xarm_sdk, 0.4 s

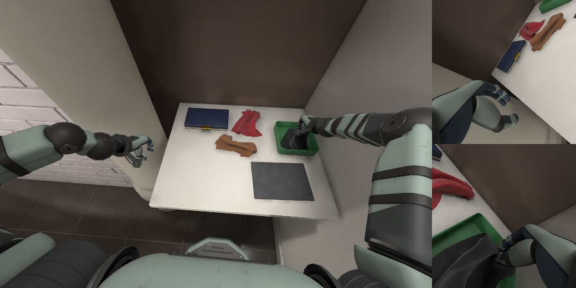R 666 -345 76, 17 0 -98, 98 -2 17, 0, tips 9 31 105, 19 39 105, 6 44 106, -8 36 47. L 432 287 152, 0 0 -100, -98 19 0, 26, tips 13 -20 104, 20 -58 105, 5 -59 105, -8 -33 56. Base. Head 5 54. Camera 127 6 670, 58 5 -81, 8 -100 0
right.set_servo_cartesian([666.4, -345.0, 75.7, 170.0, -0.4, 89.1])
right.set_gripper_position(0)
right.move_thumb(9.5, 30.7, 105.1)
right.move_index(19.5, 39.3, 104.6)
right.move_middle(6.0, 44.0, 106.0)
right.move_ring(-8.4, 36.0, 47.0)
left.set_servo_cartesian([431.9, 286.9, 152.0, 179.9, 0.0, -100.8])
left.set_gripper_position(279)
left.move_thumb(12.8, -19.6, 104.1)
left.move_index(20.0, -58.2, 104.9)
left.move_middle(5.5, -59.1, 105.1)
left.move_ring(-8.5, -33.5, 55.5)
base.move(0.0, 0.0, 0.0)
head.move(4.6, 54.4)

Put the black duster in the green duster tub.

right.set_servo_cartesian([673.4, -345.3, 68.2, 169.3, -0.4, 89.1])
right.move_thumb(17.3, 65.9, 86.4)
right.move_index(15.1, 26.0, 97.6)
right.move_middle(3.5, 28.3, 96.3)
left.set_gripper_position(282)
left.move_thumb(12.7, -18.6, 104.3)
left.move_index(20.1, -58.3, 104.9)
left.move_middle(5.5, -59.5, 105.1)
left.move_ring(-8.4, -33.7, 55.2)
base.move(0.0, 0.2, 0.0)
